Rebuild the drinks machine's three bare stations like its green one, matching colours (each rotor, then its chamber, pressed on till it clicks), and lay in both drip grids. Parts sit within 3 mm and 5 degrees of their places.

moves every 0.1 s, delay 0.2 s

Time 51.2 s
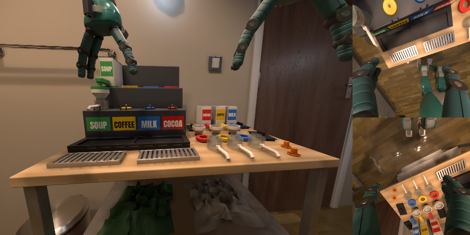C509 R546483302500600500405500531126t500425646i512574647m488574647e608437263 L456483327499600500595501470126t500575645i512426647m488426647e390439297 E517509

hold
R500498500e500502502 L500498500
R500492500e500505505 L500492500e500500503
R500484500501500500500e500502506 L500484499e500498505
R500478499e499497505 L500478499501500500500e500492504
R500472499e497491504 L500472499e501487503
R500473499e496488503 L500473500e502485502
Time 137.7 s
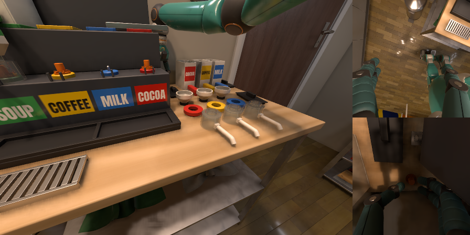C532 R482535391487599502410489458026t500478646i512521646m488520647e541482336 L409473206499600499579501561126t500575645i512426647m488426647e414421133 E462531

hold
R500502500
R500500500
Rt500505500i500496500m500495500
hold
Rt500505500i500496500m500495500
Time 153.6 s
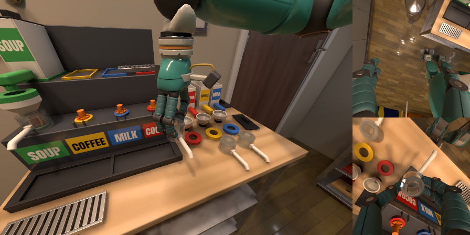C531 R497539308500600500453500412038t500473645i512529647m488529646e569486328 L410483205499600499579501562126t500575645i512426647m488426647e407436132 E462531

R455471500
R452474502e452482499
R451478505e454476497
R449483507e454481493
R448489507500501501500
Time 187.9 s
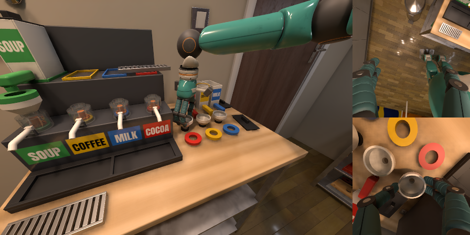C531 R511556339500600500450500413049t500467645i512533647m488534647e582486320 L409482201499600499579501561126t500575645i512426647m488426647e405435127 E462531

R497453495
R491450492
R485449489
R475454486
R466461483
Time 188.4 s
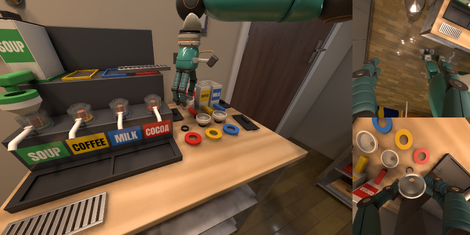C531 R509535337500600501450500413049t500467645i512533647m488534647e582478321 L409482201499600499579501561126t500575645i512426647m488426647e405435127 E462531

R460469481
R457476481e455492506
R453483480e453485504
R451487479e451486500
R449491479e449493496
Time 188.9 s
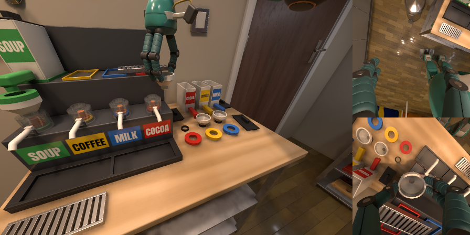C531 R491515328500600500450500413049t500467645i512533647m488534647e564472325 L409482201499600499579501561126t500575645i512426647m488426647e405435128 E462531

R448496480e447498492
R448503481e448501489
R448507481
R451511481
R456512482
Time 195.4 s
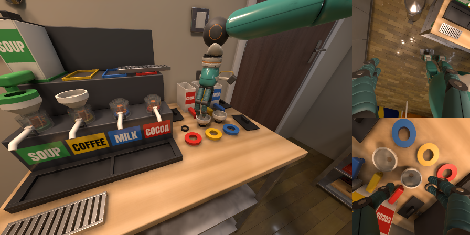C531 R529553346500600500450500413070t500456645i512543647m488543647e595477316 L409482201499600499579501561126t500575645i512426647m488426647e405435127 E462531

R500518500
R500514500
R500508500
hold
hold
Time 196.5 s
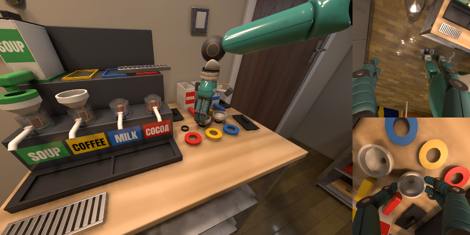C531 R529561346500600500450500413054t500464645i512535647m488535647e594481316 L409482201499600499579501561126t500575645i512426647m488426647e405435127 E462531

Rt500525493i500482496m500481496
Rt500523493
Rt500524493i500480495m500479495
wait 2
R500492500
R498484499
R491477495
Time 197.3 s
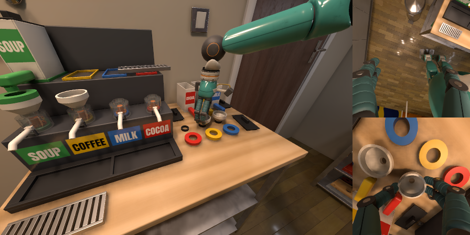C531 R530561346500600500450500413049t500467645i512533646m488534646e594480316 L409482201499600499579501561126t500575645i512426647m488426647e405435127 E462531

R483473491
R475467488
R469463485e482490509
R467461483
R467461483
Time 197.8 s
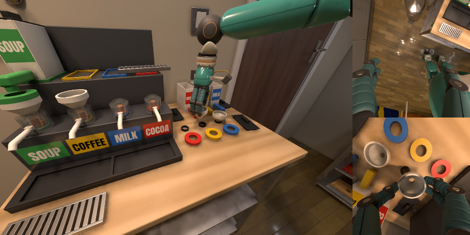C531 R521547342500600500450500413049t500467645i512533646m488534646e590476319 L409482201499600499579501561126t500575645i512426647m488426647e405435128 E462531

R468460483
R467461483
R467462483
R465464483
R461469482
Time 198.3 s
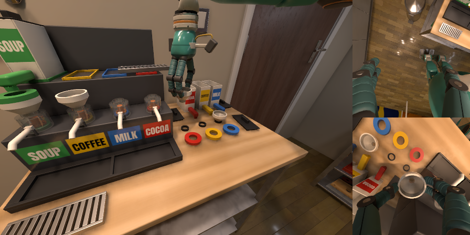C531 R505527334500600500450500413049t500467645i512533646m488534646e579472322 L409482201499600499579501561126t500575645i512426647m488426647e405435127 E462531

R457477482
R454489482
R452500481
R454507482
R458509484e460502494
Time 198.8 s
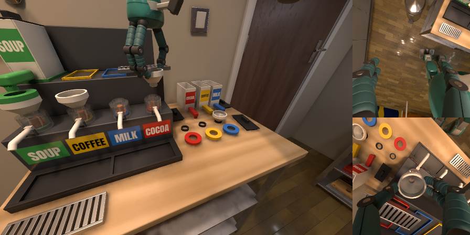C531 R481514324500600500450500413049t500467645i512533646m488534646e551471325 L409482201499600499579501561126t500575645i512426647m488426647e405435128 E462531

R469509488
R480506492
R490503496
hold
hold
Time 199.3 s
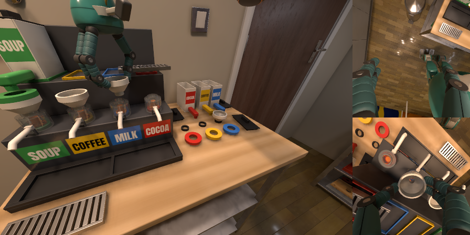C531 R464517317500600500450500413049t500467645i512533646m488534646e537472322 L409482201499600499579501561126t500575645i512426647m488426647e405434127 E462531

hold
hold
R500504501
R500509502
R500510502499500500500
R500507501
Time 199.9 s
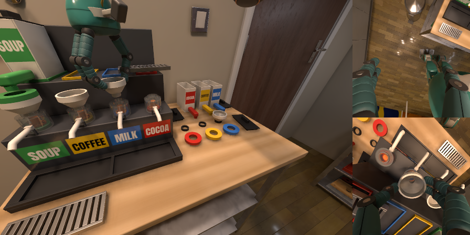C531 R463519317500600500450500413049t500467645i512533646m488534646e537473322 L409482201499600499579501561126t500575645i512426647m488426647e405434127 E462531

R500503500
R500502499
hold
hold
hold
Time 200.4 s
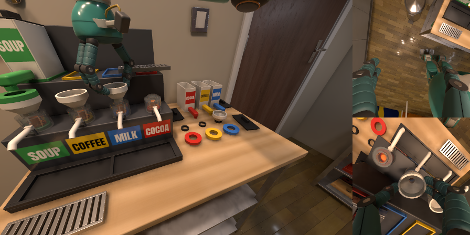C531 R463521317500600499450499413049t500467645i512533646m488534646e537474322 L409482201499600499579501561126t500575645i512426647m488426647e405434127 E462531

R500503500
R500506500t500518495i500485497m500485497
R501505500t500506499i500495499m500495499
Rt500499500i500501500m500501500
R500500501t500498500i500502500m500502500
Rt500497500i500503500m500503500
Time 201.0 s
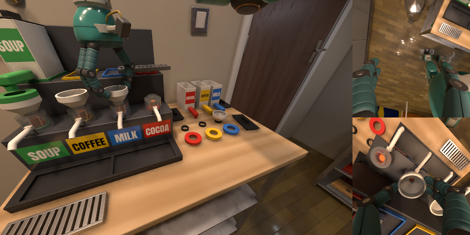C531 R464523317500600499450499413051t500466645i512534646m488534646e537475322 L409482201499600499579501561126t500575645i512426647m488426647e405434127 E462531

Rt500497500i500504500m500504500
Rt500494500i500506500m500505500
Ri500504500m500503500
hold
hold
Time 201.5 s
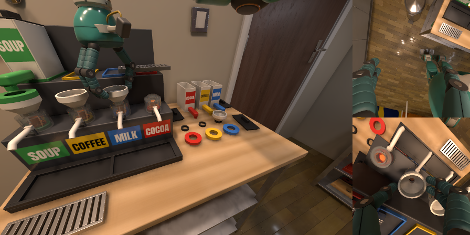C531 R464523317500600499450499413063t500460645i512540646m488540646e537475322 L409482201499600499579501561126t500575645i512426647m488426647e405434127 E462531

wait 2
R501493500
R503485500
R510480502
R520481504t500497500i500503500m500503500
R533484509
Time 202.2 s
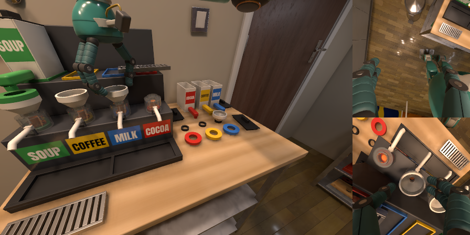C531 R464520318500600500450500413065t500458645i512540646m488540646e537473322 L409482201499600499579501561126t500575645i512426647m488426647e405434127 E462531

R544492513
R548503516
R548513518
R547519519
R546522519e548500495
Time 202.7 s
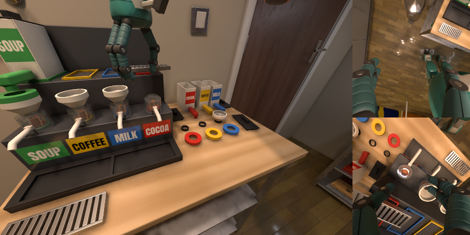C531 R485515323500600500450499413070t500456645i512543646m488543646e561471325 L409482201500600499579501561126t500575645i512426647m488426647e405434127 E462531

R544523520
R544524520
R544525521
R543526521
R543526522
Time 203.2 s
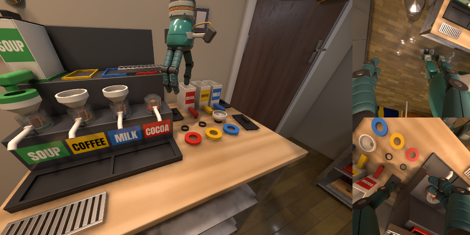C531 R509527334500600499450499413070t500456645i512543646m488543646e585471321 L409482201500600499579501561126t500575645i512426647m488426647e405434127 E462531

R543526522501500500500
R543526521
R543525521
R541524520
R538522518
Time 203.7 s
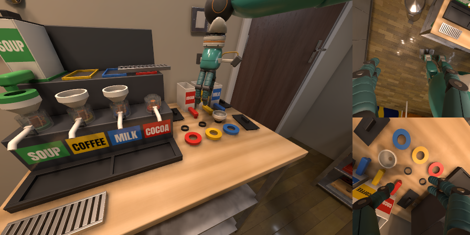C531 R533541345500600500450500413070t500456645i512543646m488543646e600469314 L409482201499600499579501561126t500575645i512426647m488426647e405434127 E462531

R529517514
R518511509
R509506505
hold
hold
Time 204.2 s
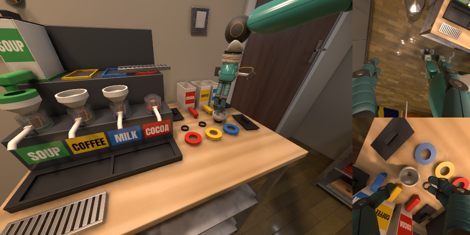C531 R548550353500600500450500413070t500456645i512543646m488543646e605469310 L409482201499600499579501561126t500575645i512426647m488426647e405434127 E462531

hold
hold
R500506500
R499513500e497504502
R499519500
R499519501
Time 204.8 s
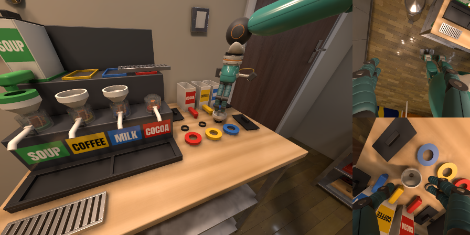C531 R548551353500600500450500413070t500456645i512543646m488543646e605469311 L409482201499600499579501561126t500575645i512426647m488426647e405434127 E462531

R500518499
R500513500
R500507500
R500503500
hold
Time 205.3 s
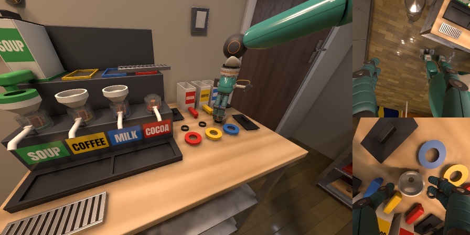C531 R548561353500600500450500413070t500456645i512543646m488543646e603474312 L409482201499600499579501561126t500575645i512426647m488426647e405434127 E462531

Rt500505500i500495500m500496500
Rt500513500i500488500m500488500
Ri500488500m500488500
Rt500502500i500498500m500498500
Rt500509499i500494499m500494499
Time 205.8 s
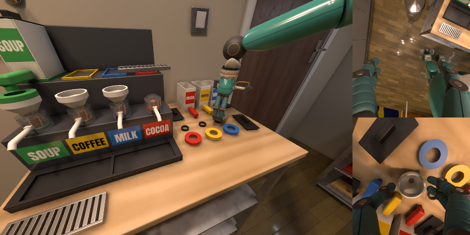C531 R548561353500600500450500413056t500463645i512536646m488536647e603474312 L409482201499600499579501561126t500575645i512426647m488426647e405434127 E462531

Rt500518496i500487498m500487498
Rt500524493i500482496m500481496
hold
Rt500525493i500480496m500480496
Rt500524493m500480495
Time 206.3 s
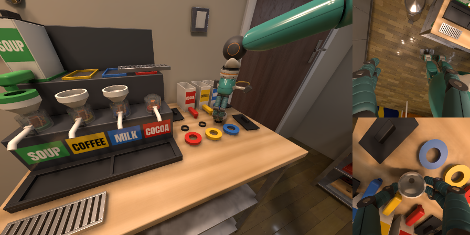C531 R548561353500600500450500413049t500467645i512533646m488534646e603474312 L409482201499600499579501561126t500575645i512426647m488426647e405434127 E462531

hold
R500498500
R500492500
R498484499
R489479494
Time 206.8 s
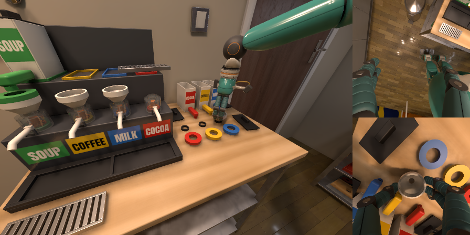C531 R548561353500600500450500413049t500467645i512533646m488534646e603474312 L409482201499600499579501561126t500575645i512426647m488426647e405434127 E462531

R477476489
R467471485
R461468483
R459467481
R459467481
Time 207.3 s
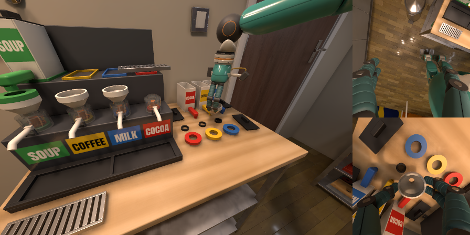C531 R535546347500600500450500413049t500467645i512533646m488534646e600471314 L409482201499600499579501561126t500575645i512426647m488426647e405434127 E462531

R459467481
R459468481e470498513
R458468481
R458468481
R457471481
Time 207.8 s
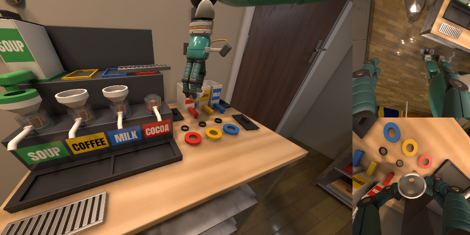C531 R513528337500600501450500413049t500467645i512533646m488534646e586470320 L409482201499600499579501561126t500575645i512426647m488426647e405435127 E462531

R456474481
R457482482
R461491483
R470499487
R479503491
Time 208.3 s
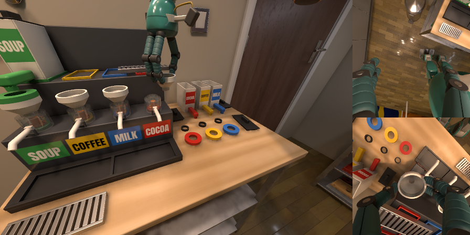C531 R490517327500600500450500413049t500467645i512533646m488534646e564471325 L409482201499600499579501561126t500575645i512426647m488426647e405435128 E462531

R489503496
hold
hold
hold
hold
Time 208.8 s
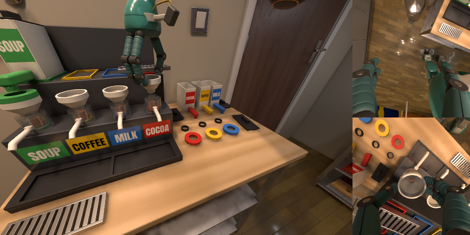C531 R484518325500600500450500413049t500467645i512533646m488534646e558472325 L409482201499600499579501561126t500575645i512426647m488426647e405435127 E462531

R501504500499500500500
R501508500
R501509500
R500506500
R500503500
hold
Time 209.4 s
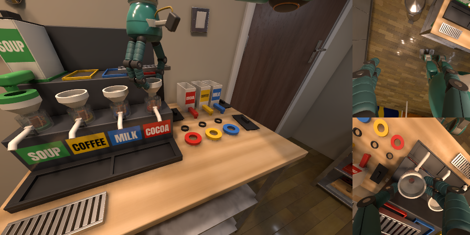C531 R485521325500600499450499413049t500467645i512533646m488534646e558474325 L409482201499600499579501561126t500575645i512426647m488426647e405435127 E462531

R500501500500500499500
hold
hold
hold
R500503500
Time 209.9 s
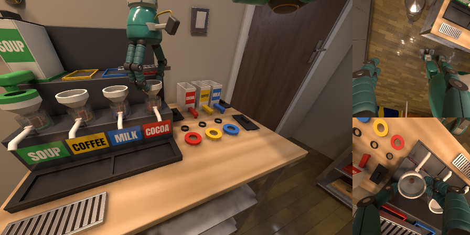C531 R485522325501600499450500413049t500467645i512533646m488534646e558474325 L409482201499600499579501561126t500575645i512426647m488426647e405435127 E462531

R500506500t500518496i500485497m500485497
Rt500506499i500495499m500495499
Rt500499500i500501500m500501500
Rt500498500i500502500m500502500
Rt500497500i500503500m500503500
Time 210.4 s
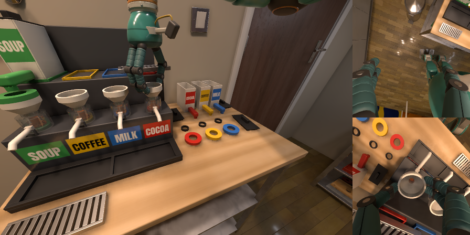C531 R485523325501600499450500413051t500466645i512533647m488534646e558475325 L409482201499600499579501561126t500575645i512426647m488426647e405435127 E462531

Rt500497500i500504500m500504500
Rt500495500i500505500m500505500
hold
Rm500502500
hold
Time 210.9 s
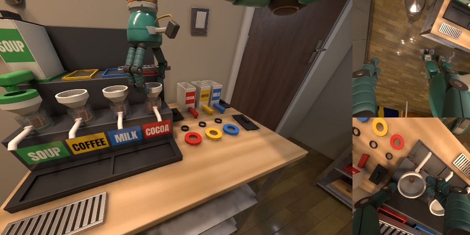C531 R485523325501600499450500413061t500461645i512539647m488539646e558475325 L409482201499600499579501561126t500575645i512426647m488426647e405435127 E462531

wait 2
R500494500
R502487498
R510486492500498500500
R519492486500495500500t500497500i500503500m500503500
R530503487500493500500
R539514492500493500500e541498496
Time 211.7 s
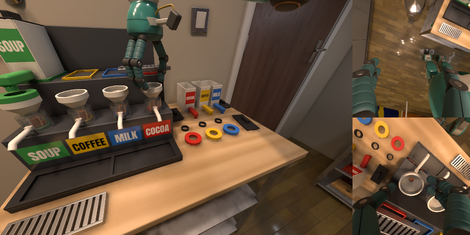C531 R488519323501600500452500412064t500459645i512540646m488540646e562472325 L409482201499600499579501561126t500575645i512426647m488426647e405435127 E462531

R542525500500493501500
R542533507500494500500
R541538510500496500500
R540538511500497500500
R539538511
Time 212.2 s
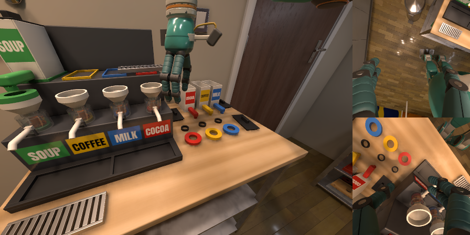C531 R508530321500600500463500407069t500456645i512543646m488543646e585473321 L409482201500600499579501561126t500575645i512426647m488426647e405435127 E462531

R539538511500499500500
R538537510500499500500
R535534509
R526526507
R517517505
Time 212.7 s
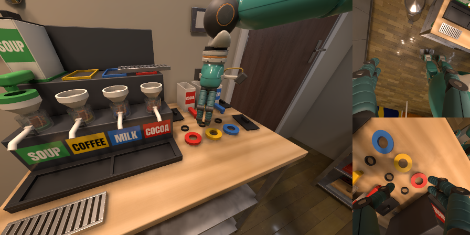C531 R529550327500600500465500406069t500456645i512543646m488543646e601473313 L409482201499600499579501561126t500575645i512426647m488426647e405435127 E462531

R509508503
hold
hold
hold
hold
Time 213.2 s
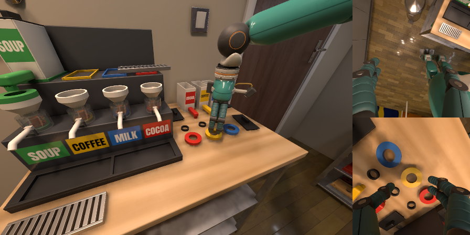C531 R536557329500600500465500406069t500456645i512543646m488543646e603473311 L409482201499600499579501561126t500575645i512426647m488426647e405435127 E462531

R500507499
R500515499
R500519500
R500519500
R500517500
R500514500
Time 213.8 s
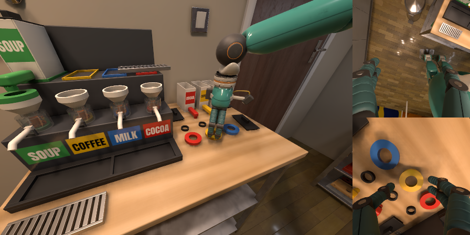C531 R536564328500600500465500406069t500456645i512543646m488543646e602477312 L409482201499600499579501561126t500575645i512426647m488426647e405435127 E462531

R500508500
hold
hold
Rt500505500i500496500m500496500
Rt500512500i500488500m500488500
Rt500512500i500488500m500488500
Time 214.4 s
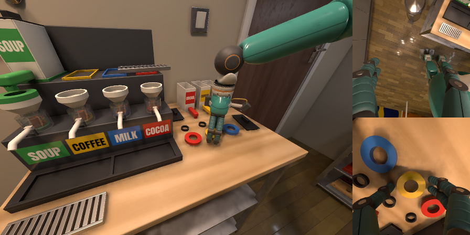C531 R536567328500600500465500406068t500457645i512542646m488542646e602480312 L409482201499600499579501561126t500575645i512426647m488426647e405435127 E462531

Rt500502500i500498500m500498500
Rt500508498i500494499m500495499
Rt500518496i500487498m500488498
Rt500524493i500482496m500483496
Rt500522494i500482496
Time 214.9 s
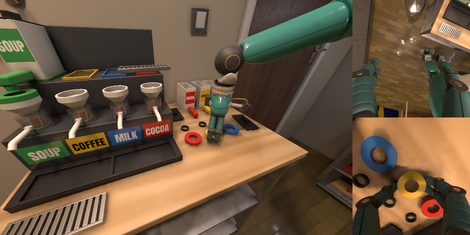C531 R536567328500600500465500406052t500466645i512535647m488534646e602480312 L409482201499600499579501561126t500575645i512426647m488426647e405435127 E462531

Rt500524493i500479495m500480496
hold
hold
R498491499
R495481498
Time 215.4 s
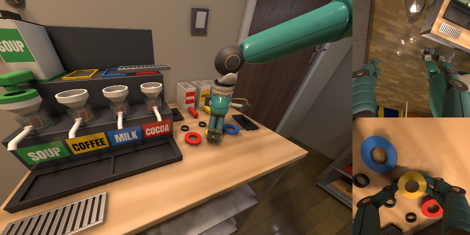C531 R536567328500600500465500406050t500467645i512534646m488534646e602480312 L409482201499600499579501561126t500575645i512426647m488426647e405435127 E462531

R488469497500502500500
R481460494500503500500
R476454493500504500500e488485508
R473453492500505500500
R471453492500505500500
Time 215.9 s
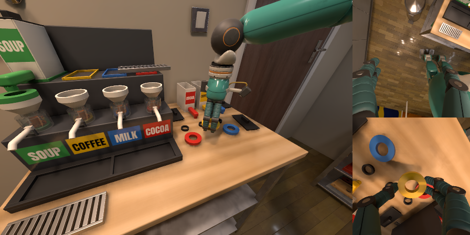C531 R529553326500600500463500407050t500467645i512534646m488534646e601475313 L409482201499600499579501561126t500575645i512426647m488426647e405435127 E462531

R470454491499506500500
R469455490499506500500
R467457491500507500500
R464460491500509500500
R461463490500510500500
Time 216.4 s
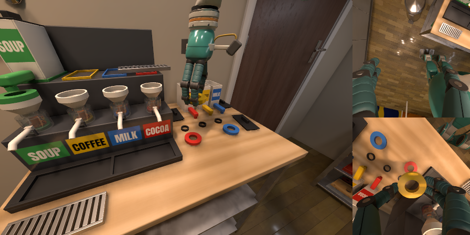C531 R512526321500600500451500413050t500467645i512534646m488534646e586470320 L409482201499600499579501561126t500575645i512426647m488426647e405435128 E462531

R457470490500512500500
R454478490500514500500
R450487490499516500500e446496505
R447493490499517500500e446488501
R445496491500516500500e446489497
